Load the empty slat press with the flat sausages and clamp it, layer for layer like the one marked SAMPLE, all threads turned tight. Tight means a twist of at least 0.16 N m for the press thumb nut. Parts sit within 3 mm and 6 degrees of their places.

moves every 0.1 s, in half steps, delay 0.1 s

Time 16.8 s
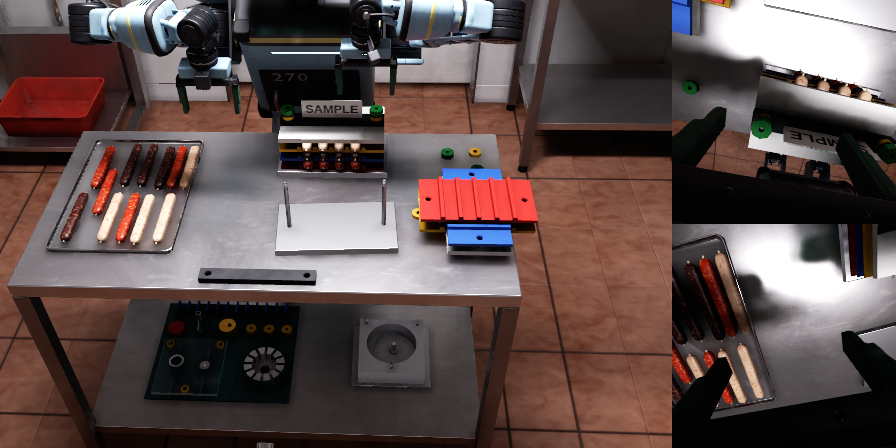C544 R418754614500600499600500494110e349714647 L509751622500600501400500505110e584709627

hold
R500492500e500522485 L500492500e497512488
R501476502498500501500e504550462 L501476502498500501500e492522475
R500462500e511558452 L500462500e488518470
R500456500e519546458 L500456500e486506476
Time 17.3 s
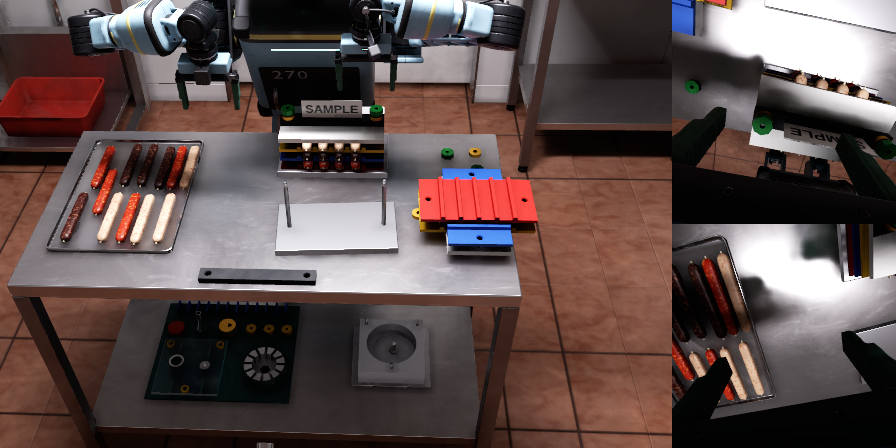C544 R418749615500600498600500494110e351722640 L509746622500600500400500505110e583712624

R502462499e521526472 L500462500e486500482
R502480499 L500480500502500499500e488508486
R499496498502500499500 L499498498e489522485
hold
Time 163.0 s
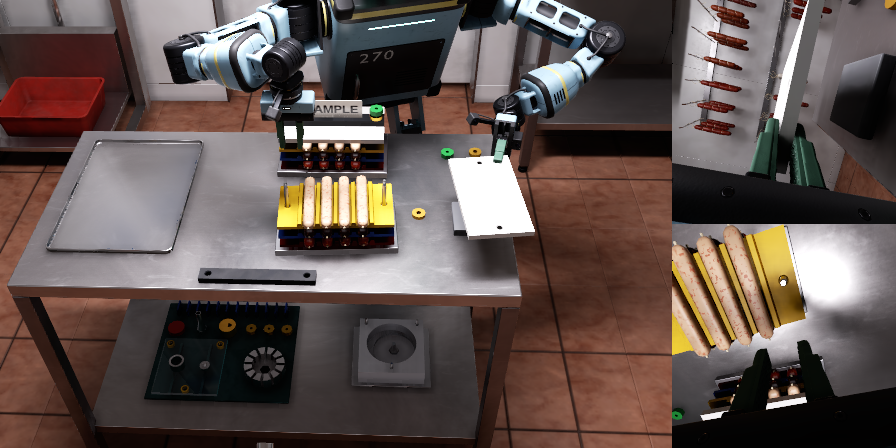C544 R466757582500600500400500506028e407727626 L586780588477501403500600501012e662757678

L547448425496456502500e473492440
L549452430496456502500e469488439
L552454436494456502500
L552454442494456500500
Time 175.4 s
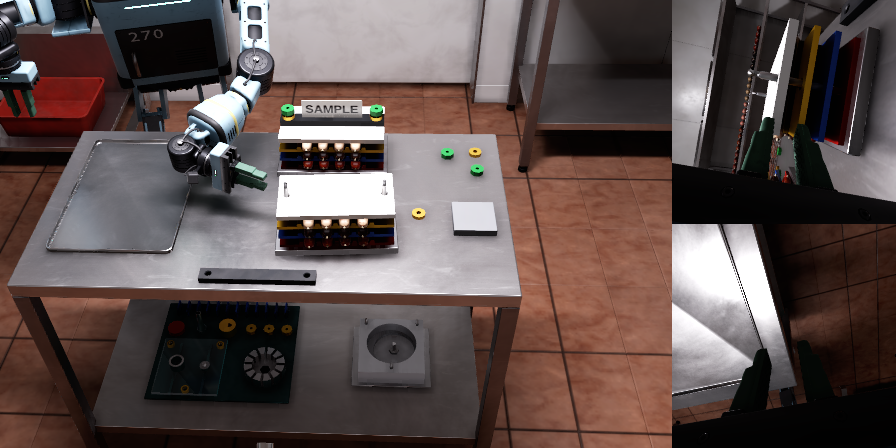C544 R305757620500600500400500508028e248727665 L445785583587517454485599509032e443764670

L409520489544550560500e538492504
L406524491549552558500
L407520499556554553500
L411518510563554548500
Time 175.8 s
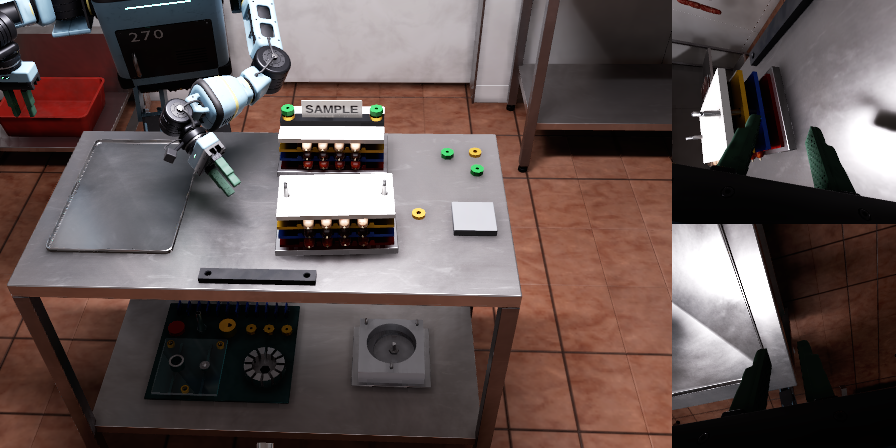C544 R305757620500600500400500508028e248727665 L426790582550566444458575550046e448762671

L421510519567552542500
L435506526566550534500
L453502528557542524500
L465500525548536517500
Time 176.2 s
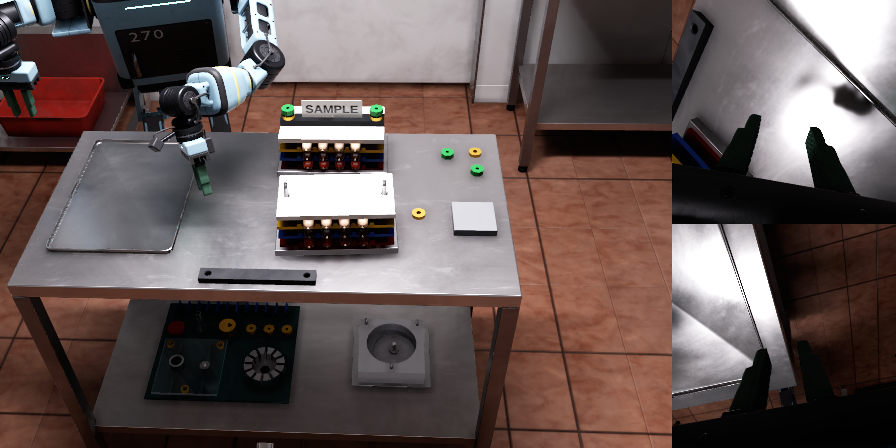C544 R305757620500600500400500508028e248727665 L412792585514594468466535587046e442756668

L477498518532524511500
L489498509515510505500
hold
hold
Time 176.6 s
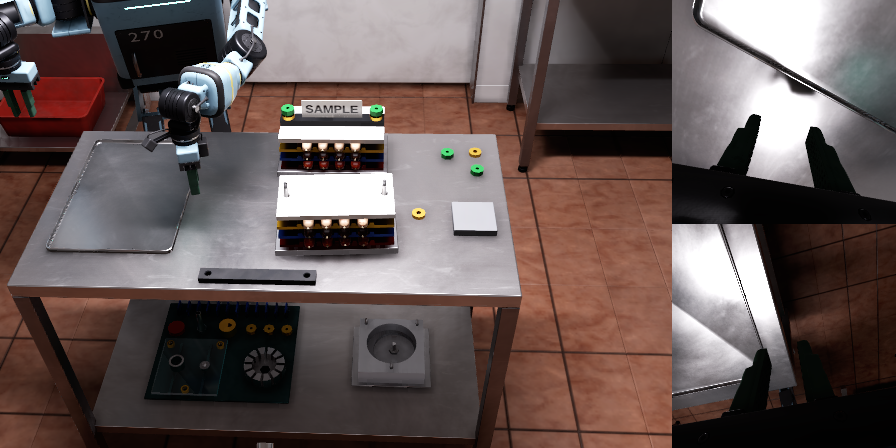C544 R305757620500600500400500508028e248727665 L406792589501600492481508598046e432747665

L502500499499500498500
L502500499
hold
B502502499
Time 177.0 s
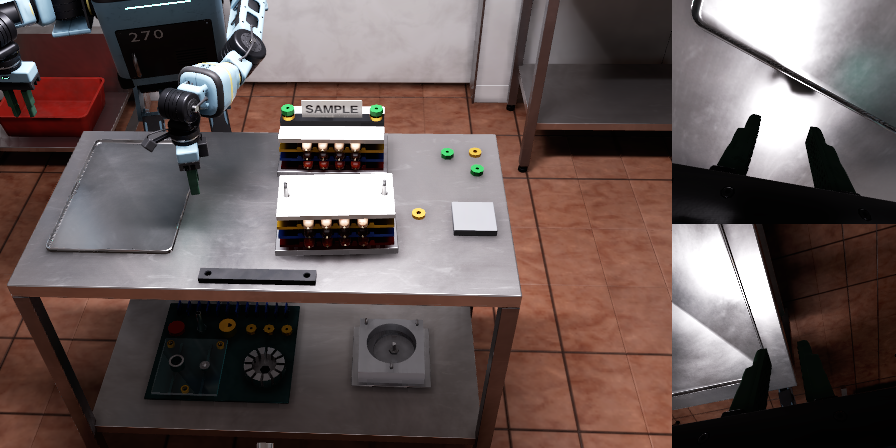C544 R305757620500600500400500508028e248727665 L406791589502600491481509598046e432747665

B505506497
B509511494
B512516492
B516520491
